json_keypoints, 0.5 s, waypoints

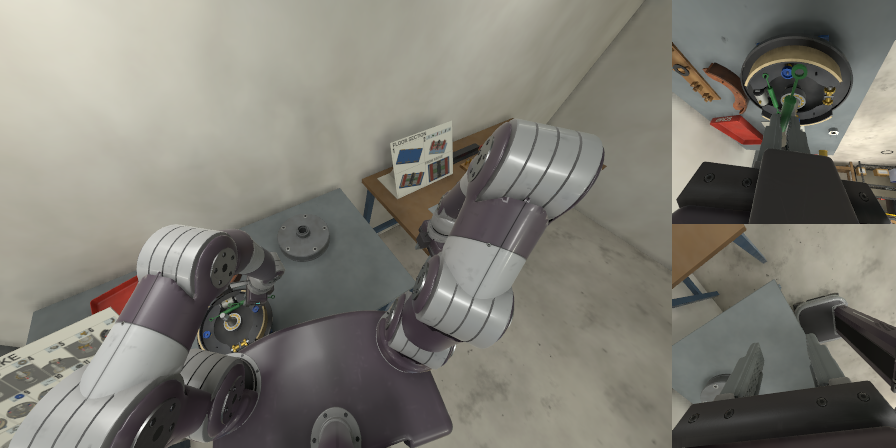R 261 -361 311, 0 0 -100, -100 8 0, 54. L 298 191 207, 4 48 -87, -100 6 -2, 11. Base. Camera 12 -20 917, 57 -15 -81, -25 -97 0
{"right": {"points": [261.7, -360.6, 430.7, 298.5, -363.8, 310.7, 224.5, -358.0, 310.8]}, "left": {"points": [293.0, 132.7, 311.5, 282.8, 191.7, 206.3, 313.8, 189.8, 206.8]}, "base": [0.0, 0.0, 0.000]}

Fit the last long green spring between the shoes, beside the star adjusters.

{"right": {"points": [261.1, -360.1, 431.2, 298.1, -363.5, 311.2, 224.2, -357.8, 311.2]}, "left": {"points": [251.8, 199.8, 252.1, 227.4, 253.6, 147.2, 246.9, 259.0, 147.4]}, "base": [0.0, -0.1, 0.000]}
